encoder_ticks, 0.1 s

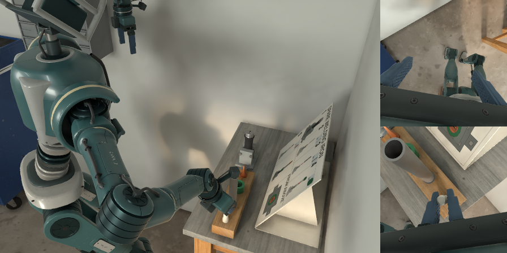R joints 91 98 -124 127 -131 36 -144, 364 -382 95, 52 10 -85, 19 -98 0, 14. L joints -13 124 39 122 -50 89 -132, 320 266 396, 0 0 -100, 0 -100 0, 110. Torso joints 385. Base. Camera -70 -976 894, 38 73 -57, 88 -48 -1
3081,3160,641,3492,553,2462,413,14,1896,3460,2492,3440,1475,3062,544,110,385,0,0,2048

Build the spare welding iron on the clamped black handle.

3082,3164,647,3496,562,2467,404,0,1897,3460,2492,3440,1475,3062,544,110,385,0,0,2048
